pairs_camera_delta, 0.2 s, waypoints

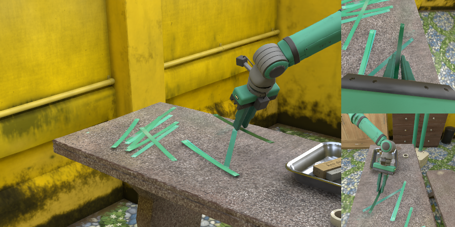R 208 31 1680, -19 61 77, 87 -25 41, 17. Camera 1417, -4 -94 -33

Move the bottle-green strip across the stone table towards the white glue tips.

position x=+38 y=-5 z=+26 rotation rx=-0.9 ry=-0.5 rz=+1.5 grip=-3
